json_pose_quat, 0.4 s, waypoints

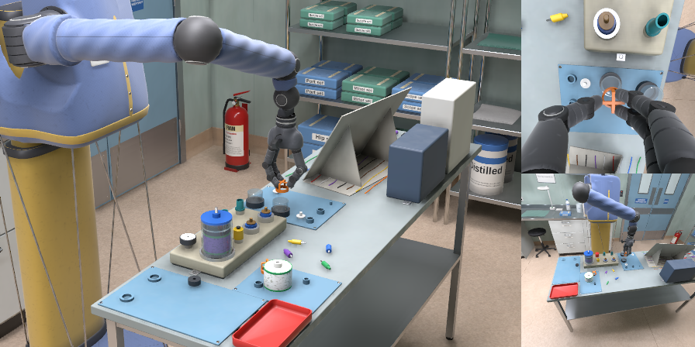R 665 166 74, -1 -1 -100, -100 0 1, 19, tips 0 -20 176, 15 20 178, -15 22 177. Base. Camera 1767 -1875 1052, -46 80 -38, 87 50 0
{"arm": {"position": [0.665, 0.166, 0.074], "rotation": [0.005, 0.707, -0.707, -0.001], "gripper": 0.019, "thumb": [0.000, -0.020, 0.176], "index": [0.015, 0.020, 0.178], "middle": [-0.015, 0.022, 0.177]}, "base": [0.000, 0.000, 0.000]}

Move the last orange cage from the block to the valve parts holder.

{"arm": {"position": [0.657, 0.222, 0.024], "rotation": [0.001, 0.707, -0.707, -0.001], "gripper": 0.004, "thumb": [0.000, -0.014, 0.174], "index": [0.015, 0.013, 0.176], "middle": [-0.015, 0.018, 0.176]}, "base": [0.000, -0.001, 0.000]}
